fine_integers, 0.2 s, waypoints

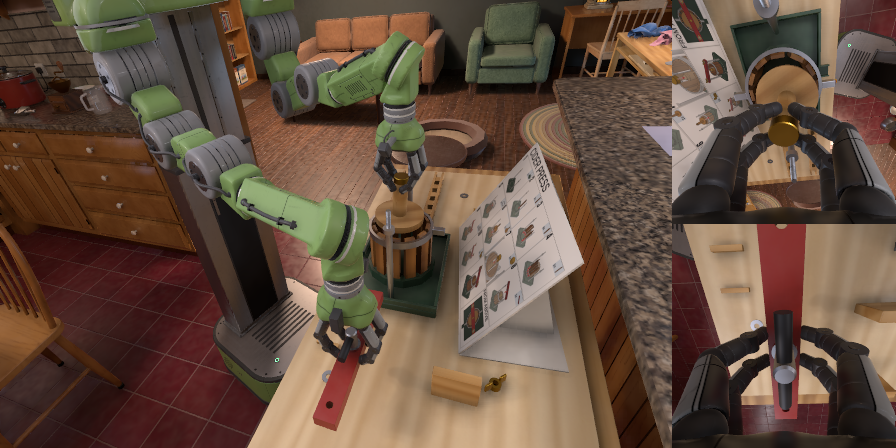R 672 -244 121, 0 1 -100, 94 34 0, 29, tips 18 -22 145, 18 23 146, -18 23 146, -18 -22 146. L 573 68 264, -2 6 -100, -98 -18 1, 5, tips 19 11 145, 18 -10 146, -18 -10 146, -18 11 145. Base. Camera 956 -526 668, -58 58 -58, 75 65 -11
67217,-24355,12074,-18012,-25663,-36,2913,1841,-2200,14538,1842,2313,14556,-1842,2305,14569,-1842,-2213,14591,57318,6819,26403,-23892,19833,911,491,1878,1113,14512,1842,-978,14551,-1842,-978,14554,-1842,1084,14546,0,0,0

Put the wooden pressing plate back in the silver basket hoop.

67206,-24399,12316,-17988,-25685,-57,1455,1840,552,13238,1842,-1841,12300,-1842,-1845,12314,-1842,1845,12336,57249,6814,25213,-23889,19749,1032,0,1777,546,14253,2142,103,14118,-1542,-185,14250,-1542,96,14151,-8,13,-1
